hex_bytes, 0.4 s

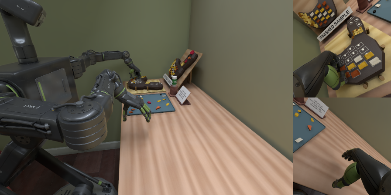R -62 374 607, -1 100 0, 100 1 7, 88, tips 15 -5 124, 21 98 125, 4 98 126, -12 99 122, -28 99 105. L -118 409 1300, -18 98 -1, -98 -18 -12, 6, tips 18 -32 106, 18 -60 107, 6 -45 64, -10 -41 58, -22 -41 52. Base. Camera 461, -2 41 91, 100 4 0

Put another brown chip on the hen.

80080080080080080014E80080080080080080080080080080080080080080080085A82D7577F38007C4E5680081B8067F57DC811800800800800800800800800800800800800
